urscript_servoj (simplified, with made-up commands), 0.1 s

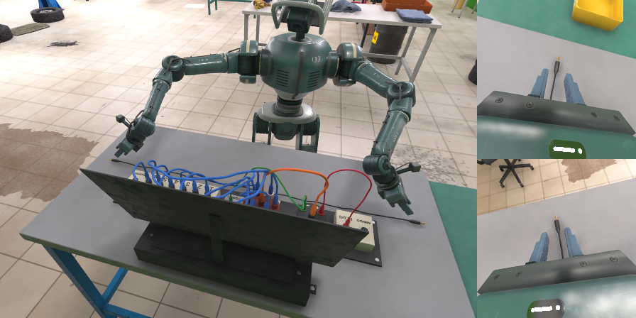R joints 100 73 -123 69 57 -80 -73, 403 -714 70, -16 -68 -71, -98 21 2, 32. L joints 94 22 -119 58 68 -87 -61, 624 341 69, 14 68 -72, 98 -20 0, 32. Torso joints 434. Base. Camera 1252 -186 779, -76 -4 -65, -6 100 1
right: servoj([1.7410, 1.2659, -2.1484, 1.2007, 0.9934, -1.3898, -1.2667])
right: rq_move(182)
left: servoj([1.6338, 0.3834, -2.0848, 1.0048, 1.1860, -1.5220, -1.0716])
left: rq_move(180)
set_torso([0.434])
set_base([0.000, 0.000, 0.0000])

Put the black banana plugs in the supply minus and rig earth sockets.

right: servoj([1.7065, 1.2569, -2.1543, 1.1779, 0.9876, -1.3478, -1.2535])
left: servoj([1.6082, 0.3794, -2.0930, 0.9879, 1.1623, -1.4936, -1.0703])
set_base([0.000, 0.000, -0.0003])
